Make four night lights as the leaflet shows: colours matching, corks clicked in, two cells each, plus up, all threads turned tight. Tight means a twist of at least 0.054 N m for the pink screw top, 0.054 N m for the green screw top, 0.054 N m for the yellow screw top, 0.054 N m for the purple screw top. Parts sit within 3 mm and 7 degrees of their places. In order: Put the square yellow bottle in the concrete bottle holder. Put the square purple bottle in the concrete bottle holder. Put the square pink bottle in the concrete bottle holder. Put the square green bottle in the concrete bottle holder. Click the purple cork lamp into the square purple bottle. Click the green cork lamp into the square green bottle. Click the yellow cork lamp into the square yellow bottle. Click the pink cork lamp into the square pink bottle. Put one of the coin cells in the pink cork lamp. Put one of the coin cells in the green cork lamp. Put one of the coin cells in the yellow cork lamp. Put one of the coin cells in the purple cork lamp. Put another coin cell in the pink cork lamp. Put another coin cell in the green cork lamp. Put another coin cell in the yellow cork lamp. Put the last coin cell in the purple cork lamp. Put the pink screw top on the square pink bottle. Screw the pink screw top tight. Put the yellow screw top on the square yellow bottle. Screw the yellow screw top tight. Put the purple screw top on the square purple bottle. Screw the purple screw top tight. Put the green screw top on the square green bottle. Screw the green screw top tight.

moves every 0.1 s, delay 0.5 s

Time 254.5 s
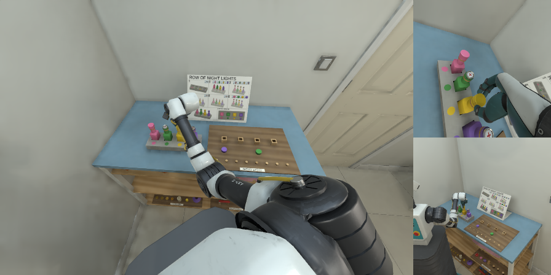C549 R464632385500600500434500575025t515527624i524567625m506568625r490543556l478542551e508616301 E468549

R498499499500556499500
R499499500500556499500
R500499500501555499500
R499499500501555499500
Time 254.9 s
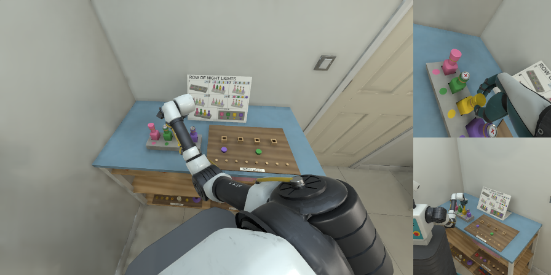C549 R464632385500600499457500590025t515527624i524567625m506568625r490543556l478542551e504616298 E468549

R499499500500553499500
R500499499500547500500
R500499499500540500500
R500499499500535500500t503516496i498491498m500493498
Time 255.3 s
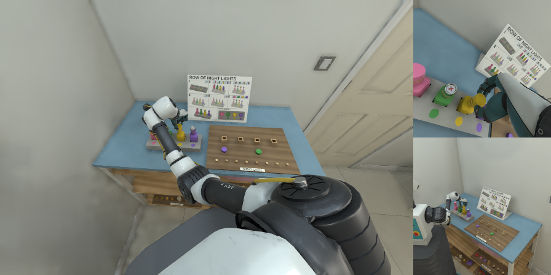C549 R464632385500600499529501596025t515527624i524567625m506568625r490543556l478542551e493611294 E468549

R500499499500529500500t501507499i499496499m500497499
R501499499500523500500t500499500i500501500m500501500
R501499499500514500500t500497500i500503500m500503500
Rt500496500i500505500m500505500
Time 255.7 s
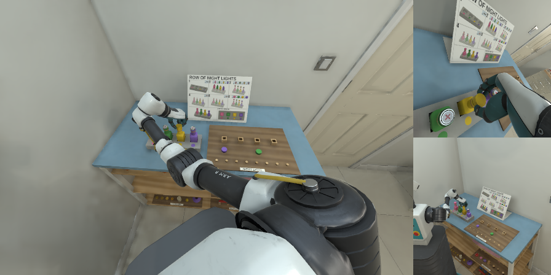C549 R464632385500600500579500562025t515527624i524567625m506568625r490543556l478542551e486598303 E468549

R500499498500496500500t500495500i500507500m500506500r500499504l501498502
R500498497500487500500i500504500m500503500l501497503
R500498496500477500500r500498507l500498505
R500498496500469500500
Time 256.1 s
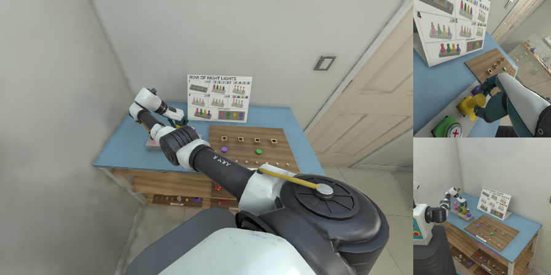C549 R464632386500600500597500522028t515525624i524568625m506569625r490543556l478542551e483581311 E468549

R501498497500465500500r500501503l500500503
R501498498500459500500r500500502
R501498499500451500500r500500502l501500502
R500499498501445500500
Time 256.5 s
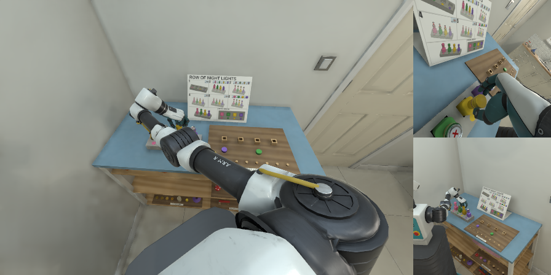C549 R464633385500600500595500530039t515520624i524574626m506574625r490542559l479539554e483582311 E468549

R500498498501442500500r500499501l500500502
R500498498501441500500r500499501
R501498500501442500500l500500501
R500498500500442500500
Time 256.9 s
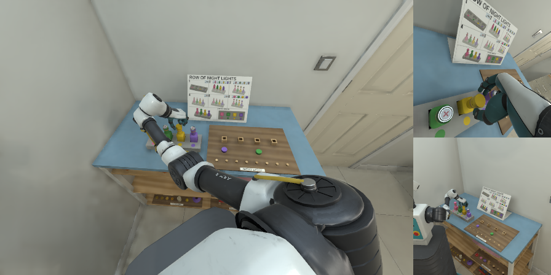C549 R464632385500600499569501573039t515520624i524574626m506574625r490541564l478539557e487600301 E468549

R500498500500441500500
R499498499500442501500
R500498498500442501500
R500497498499441501500
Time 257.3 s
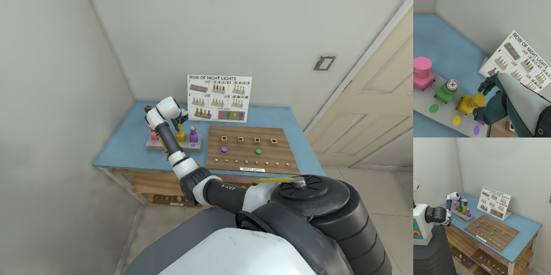C549 R464633385500600500498500600039t515520624i524574626m506574625r490540566l478539559e495613294 E468549

R500497499499442500500t500501500i500498500
R500497499499451501500t500505500i500494500m500496500
R500497499499465501500
R500498498499481501500t500504500i500494500m500496500
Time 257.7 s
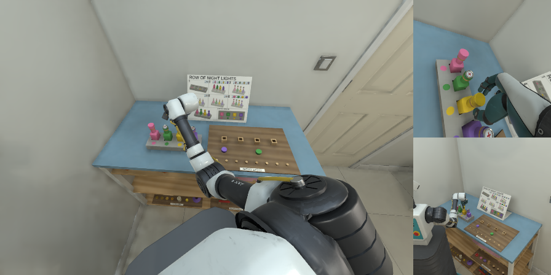C549 R464633385501600500428500570039t515520624i524574626m506574625r490540566l479539559e507616300 E468549

Rt500504500m500496500
R500498498500498500500t500499500i499499499m500496500
Rt500503499i499497499m500499500
R500498499t501511498i499493499m500497499r500500498l500500498
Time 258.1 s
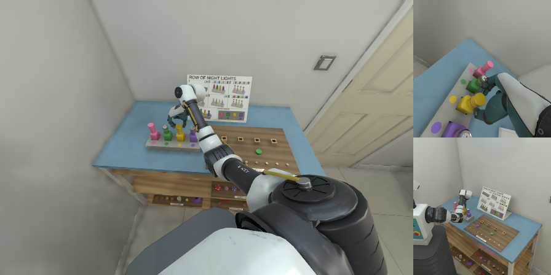C550 R464633385500600500400500506034t515522624i524570626m506572625r490540566l479539559e514607314 E468549

Rt502519495i499490498m500495498r500500497l501500497
R500498499500503500500t502519495i499489497m500493497
R500498499500509500500t502519495i498487497m500491497r500500497l501501497
R500498498500520500500r500500497
